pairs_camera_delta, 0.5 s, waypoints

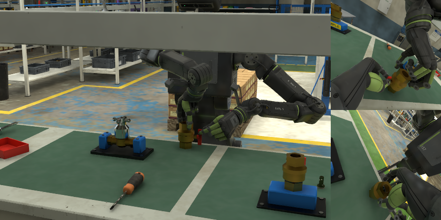R 73 49 1602, 1 97 25, -28 -24 93, 55, tips 15 12 124, 24 81 126, 6 82 125, -10 41 65, -21 39 59. L 132 79 1604, -90 40 18, 9 -24 97, 0, tips 15 -40 123, 16 -53 125, 6 -45 63, -10 -43 56, -22 -42 51. Base. Camera 1410, 0 -97 -24

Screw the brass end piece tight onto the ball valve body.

R: position x=+0 y=+0 z=+1 rotation rx=-0.3 ry=-62.9 rz=-16.3 grip=+1 thumb thumb_x=+0 thumb_y=-1 thumb_z=+0 index index_x=+0 index_y=+0 index_z=+0 middle middle_x=+0 middle_y=+0 middle_z=+0 ring ring_x=+0 ring_y=+0 ring_z=+0 little little_x=+0 little_y=+0 little_z=+1 | L: position x=+0 y=-1 z=+0 rotation rx=-0.2 ry=+0.4 rz=+0.6 grip=+1 thumb thumb_x=+4 thumb_y=-30 thumb_z=-15 index index_x=+7 index_y=+31 index_z=-19 middle middle_x=+0 middle_y=+0 middle_z=+0 ring ring_x=+1 ring_y=+0 ring_z=+0 little little_x=+1 little_y=+1 little_z=+1 | base forward=-1 left=+0 turn_left=+0.0
